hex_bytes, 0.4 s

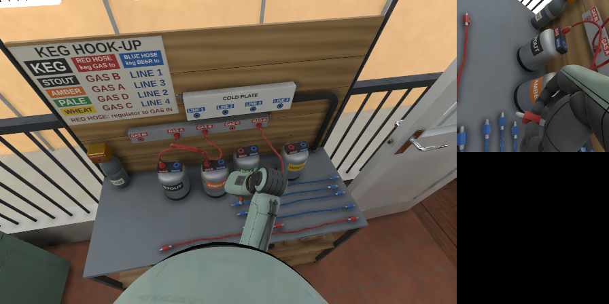R 52 744 391, 24 95 19, -87 13 47, 5, tips 22 39 128, 24 71 130, 8 54 76, -14 52 68. Base. Camera 953, 0 78 63, 100 0 0

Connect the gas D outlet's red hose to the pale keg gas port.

54486562D7E24838DAFFF7FD7F480E80680A80D800800800800800800800800800
